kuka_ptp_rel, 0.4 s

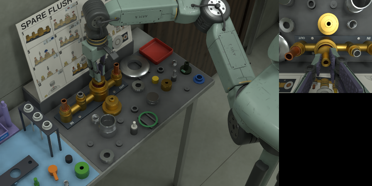R joints 32 111 -83 93 -69 96 -118, 718 156 121, 0 0 -100, -3 100 0, 16. Torso joints 569. Camera -95 815 1246, 45 -47 -76, -70 -72 4

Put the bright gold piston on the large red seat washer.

PTP_REL {A1 0.23, A2 -1.59, A3 -1.47, A4 1.66, A5 -1.59, A6 -1.79, A7 0.68}
GRIP(13.4)
